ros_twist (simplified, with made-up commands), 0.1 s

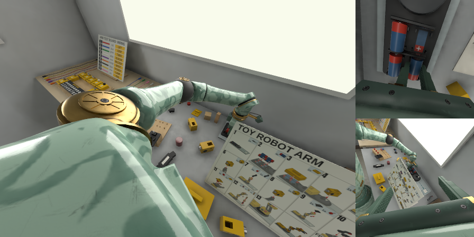R 480 -233 557, 22 82 -53, 91 3 42, 110. L 592 284 40, 0 0 -100, -90 -44 0, 25. Base. Head 62 47. Camera 139 70 571, 33 60 -73, 88 -48 0

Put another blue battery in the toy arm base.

right_twist: {linear: {x: 0.000, y: 0.000, z: 0.000}, angular: {x: 0.00, y: 0.00, z: 0.00}}
right_gripper: {position: 0.110}
left_twist: {linear: {x: -0.003, y: -0.001, z: -0.005}, angular: {x: 0.00, y: 0.00, z: 0.00}}
left_gripper: {position: 0.000}
cmd_vel: {linear: {x: 0.000, y: 0.000}, angular: {z: 0.00}}
head: {pan: 0.00, tilt: 0.00}
